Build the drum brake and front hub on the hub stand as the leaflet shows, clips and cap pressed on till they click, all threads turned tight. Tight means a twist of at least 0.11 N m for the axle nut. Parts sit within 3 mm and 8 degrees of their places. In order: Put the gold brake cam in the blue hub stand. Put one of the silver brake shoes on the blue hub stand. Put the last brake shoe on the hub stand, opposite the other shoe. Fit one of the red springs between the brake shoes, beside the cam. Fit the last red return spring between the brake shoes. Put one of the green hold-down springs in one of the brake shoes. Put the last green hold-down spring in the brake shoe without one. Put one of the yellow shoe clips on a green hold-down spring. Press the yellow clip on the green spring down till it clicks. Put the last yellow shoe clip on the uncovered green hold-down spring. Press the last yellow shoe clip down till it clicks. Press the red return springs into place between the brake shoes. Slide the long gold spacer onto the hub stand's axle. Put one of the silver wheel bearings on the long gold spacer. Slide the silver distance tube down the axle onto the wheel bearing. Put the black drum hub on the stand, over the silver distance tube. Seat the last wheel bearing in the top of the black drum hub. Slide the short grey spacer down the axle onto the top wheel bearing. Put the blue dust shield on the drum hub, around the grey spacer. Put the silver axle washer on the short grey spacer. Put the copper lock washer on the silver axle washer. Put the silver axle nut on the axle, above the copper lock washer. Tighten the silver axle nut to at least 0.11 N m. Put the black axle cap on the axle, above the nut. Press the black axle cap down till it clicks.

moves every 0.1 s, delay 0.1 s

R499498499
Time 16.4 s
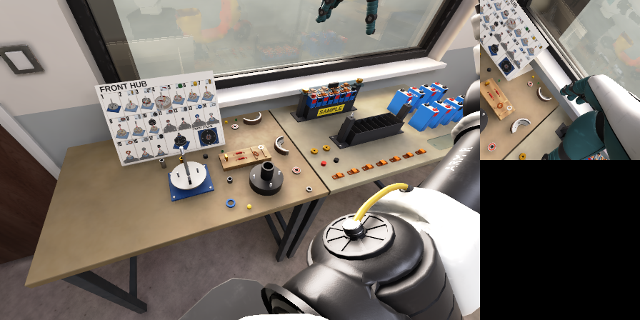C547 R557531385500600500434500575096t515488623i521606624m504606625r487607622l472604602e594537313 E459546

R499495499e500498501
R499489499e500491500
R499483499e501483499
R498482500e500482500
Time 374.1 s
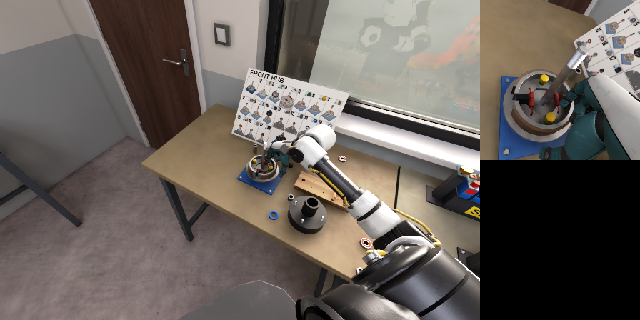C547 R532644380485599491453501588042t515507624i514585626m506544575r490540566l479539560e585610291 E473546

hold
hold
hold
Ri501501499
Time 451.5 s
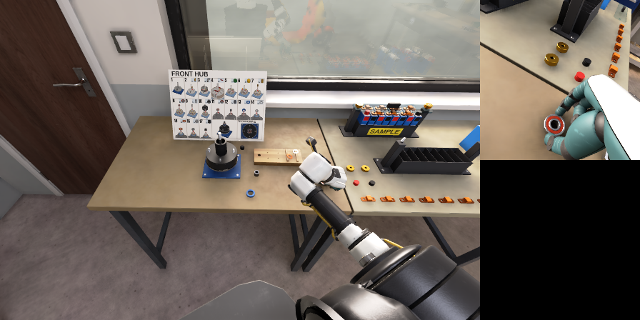C547 R581659374500595531599496511016t516525624i515567625m506544567r490540560l479539555e580619279 E473546

R466476506501483500500t500505499i500495499m500500499l500501499
R456475509500478500500m500500501r499501500
R453473511500476499500m500500502r499501501l500500501
R453472511500475500500
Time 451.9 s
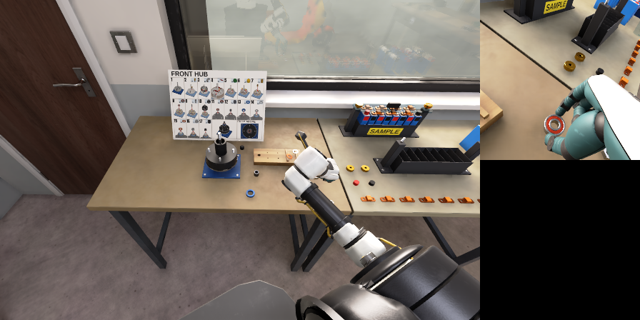C547 R566649377492595530593496536016t515525624i515568626m506544566r490541559l479541553e575621281 E473546

R454471511500475500500
R454470512500474500500
R455471512500474500500
R454471512501474500500
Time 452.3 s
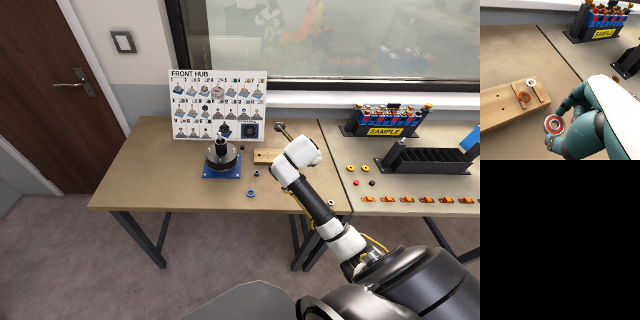C547 R549638382484595526577496564016t515525624i515568626m506544567r490542560l478541554e568623284 E473546

R454472512501475501500
R454472512500475501500
R453472513500474500500
R453473513500474500500
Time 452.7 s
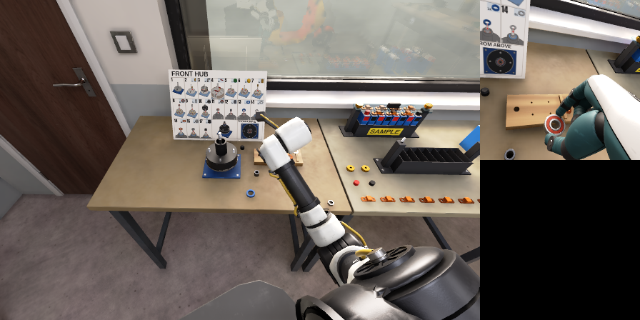C547 R529627387475595518548496587016t515525624i515568626m506544567r490542560l478541554e557624292 E473546

R452474512500473500500
R452476512500473500500t500507499i501493499
R450479512501472500500
R449483512501472501500t500508499i501492498m500500499r500500499l501500499
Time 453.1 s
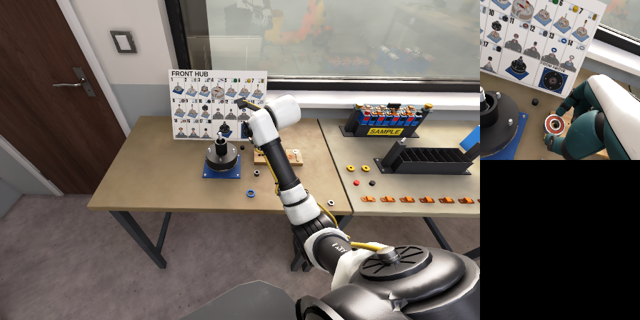C547 R510617392470595507512496599016t515525624i515568626m506544567r490542560l478541554e542620303 E473546

R449488511500472501500i501491498r500501498
R454493509500476500500m500501498l500501498
R464498506501482500500t501508498
R477500503501488501500i501492498r500500499
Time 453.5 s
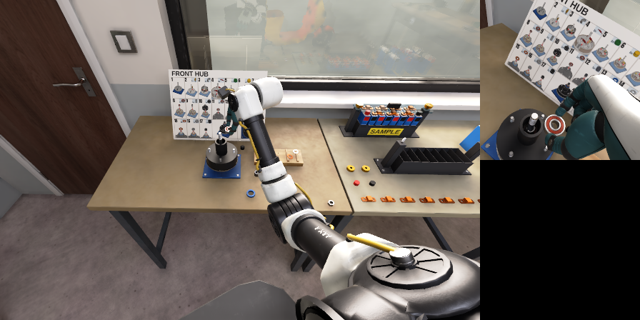C547 R489612397470595495473496596016t515525625i515567626m506544566r490542558l479541553e528612312 E473546

R491500500
R499499498500499500500t501507499i501493499
Rt501505499i501495499m500499501r500500501l501499501
Rt500505499m500499502
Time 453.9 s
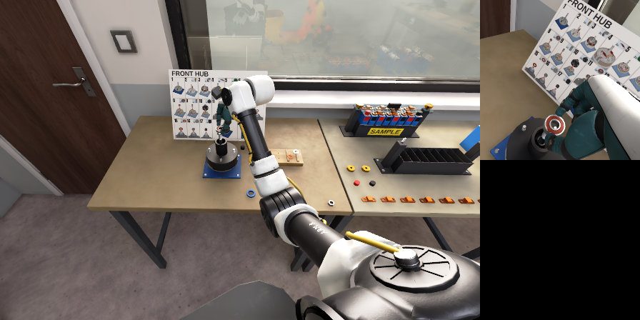C547 R483613398470595492462496593016t515525624i515567626m506545565r490542558l478542552e525610313 E473546

R499500497501500501500r500499502l501499502
R498502494502500502500m500500502
R499502493
hold
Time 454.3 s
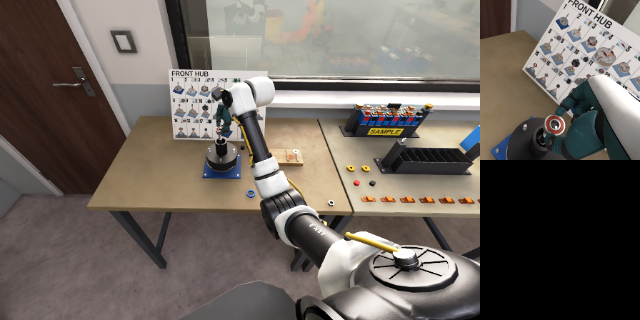C547 R483614396469595494462494592016t515525624i515568626m506544567r490541560l479540554e526612311 E473546

R500500498
R499501499
R499502499
R499502498
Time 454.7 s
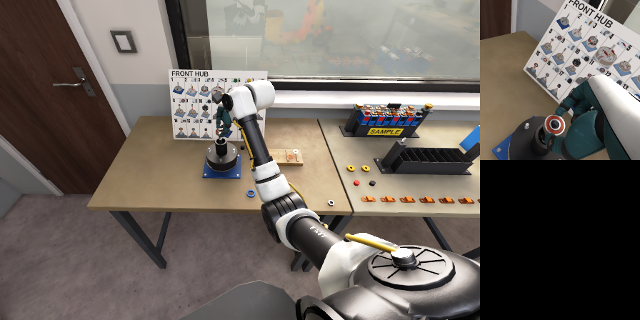C547 R483615396468595494463494592016t515525624i515568626m506544568r490541560l479540554e526613311 E473546

R500502498
hold
hold
hold
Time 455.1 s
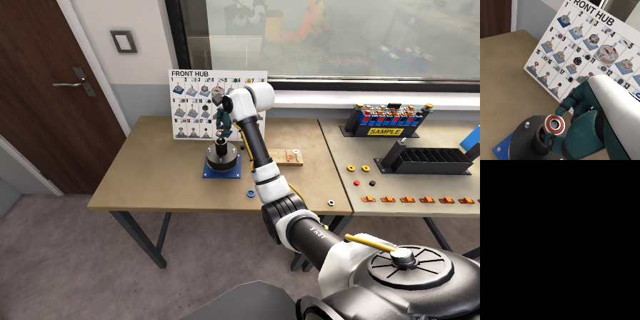C547 R483616396468595494463494592016t515525624i515568626m506544568r490541560l479540554e526613311 E473546

hold
hold
R500497498
hold
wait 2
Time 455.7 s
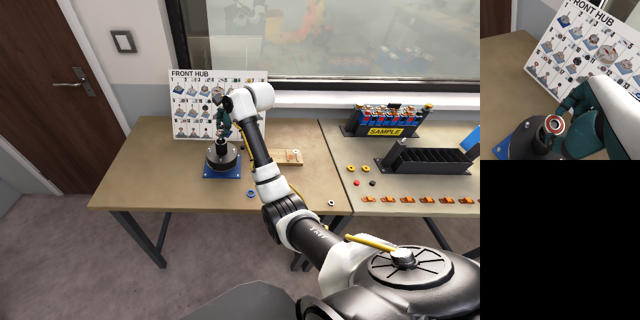C547 R483616396468595494463494593016t515525624i515568626m506544568r490541560l479540554e526613311 E473546

R500510498
R500520498
R500520499
R499512499
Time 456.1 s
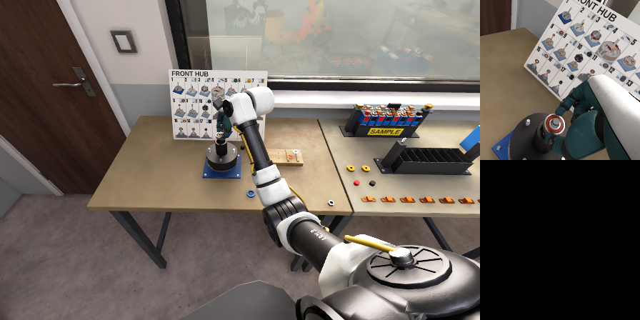C547 R483621396468595494463494592016t515525624i515568626m506544568r490541560l479540554e527615309 E473546

R499505499
R499501499
R499499498
hold
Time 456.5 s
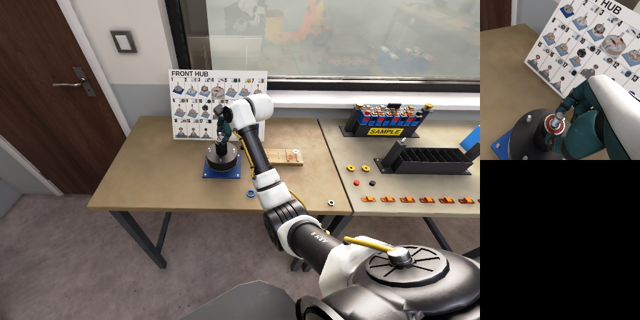C547 R483624396468595494463494592016t515525624i515568626m506544568r490541560l479540554e527615308 E473546

R500499498
hold
R500499499
Rt501504500r500500501
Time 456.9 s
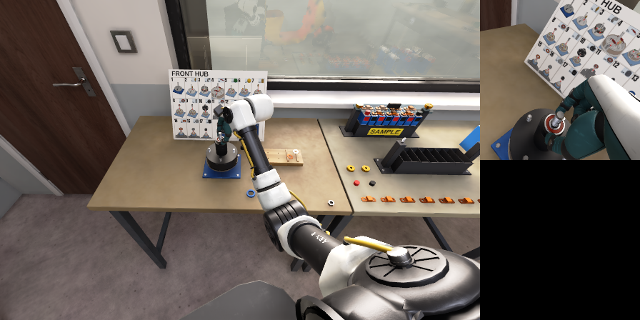C547 R483624396468595494463494592016t515525624i515568626m506544568r490541560l479540554e527616308 E473546

R499499499
R499499498
R499500498
R500501498t501504499i500496499
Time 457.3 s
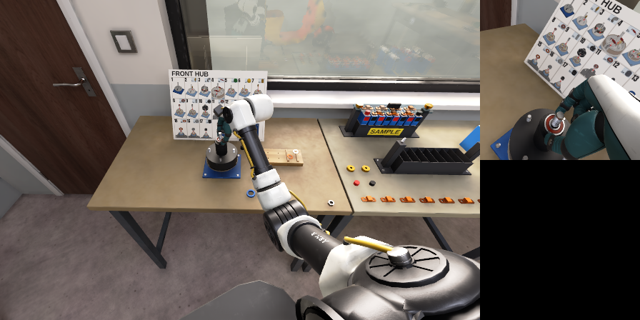C547 R483624396468595494463494593016t516525625i515568626m506544568r490541561l479540554e527616308 E473546

Rt500501500i500499500
Rt500499500i500501500
Rt499496500i500503500
Rt499494500i500505500
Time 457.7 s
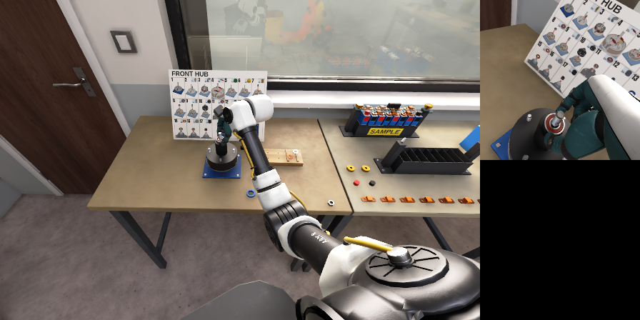C547 R483625396468595494463494592017t516525625i515570626m506544568r490541561l479540554e527616308 E473546

Rt499493500i500505500m500500502r500500502l500500502
Ri500503500m500500505l500499504
Rt500498500r500500502l500499504
Rt500501500i500499500m500500504r500500502
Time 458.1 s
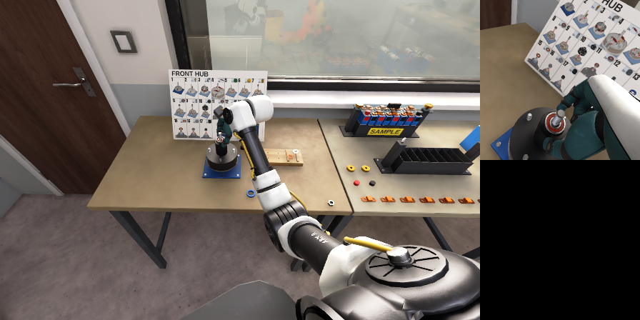C547 R483625396469595494463494593026t515518625i515574626m506544570r490541562l479540556e528616308 E473546

Rr500500502
Rt500502500r500500502
Rl500500501
Rr500499501
Rr500499501
